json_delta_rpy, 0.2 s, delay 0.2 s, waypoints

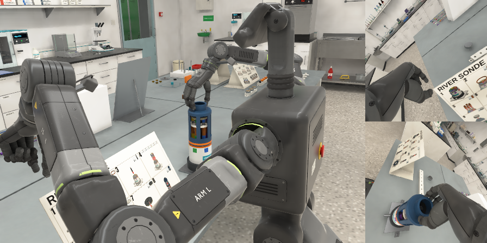R 381 -250 280, 0 -1 -100, 41 91 0, 48, tips 14 16 124, 21 80 125, 3 79 125, -13 73 121, -28 76 109. L 382 439 332, 0 0 -100, -100 0 0, 9, tips 15 -30 124, 15 -65 125, 6 -43 74, -10 -40 66, -22 -39 60. Base. Camera -161 747 626, 50 -80 -34, -85 -52 -3

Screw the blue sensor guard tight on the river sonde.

{"right": {"position": {"x": -0.9, "y": 1.2, "z": 0.4}, "rotation": {"roll": 0.1, "pitch": 0.1, "yaw": -45.8}, "grip": 0.35, "thumb": {"thumb_x": 4.4, "thumb_y": 27.8, "thumb_z": -6.2}, "index": {"index_x": -0.8, "index_y": -16.5, "index_z": -2.4}, "middle": {"middle_x": 0.5, "middle_y": -8.5, "middle_z": -1.6}, "ring": {"ring_x": 0.0, "ring_y": -0.2, "ring_z": 0.0}}, "left": {"position": {"x": -0.3, "y": 0.2, "z": 0.0}, "grip": 0.11, "thumb": {"thumb_x": 0.2, "thumb_y": -0.4, "thumb_z": 0.0}, "index": {"index_x": -0.1, "index_y": 0.2, "index_z": -0.1}, "middle": {"middle_x": -0.1, "middle_y": -0.5, "middle_z": -0.2}, "ring": {"ring_x": 0.0, "ring_y": -0.9, "ring_z": -1.1}, "little": {"little_x": 0.1, "little_y": -0.1, "little_z": 0.0}}, "base": {"forward": -0.1, "left": 0.6, "turn_left": 0.0}}
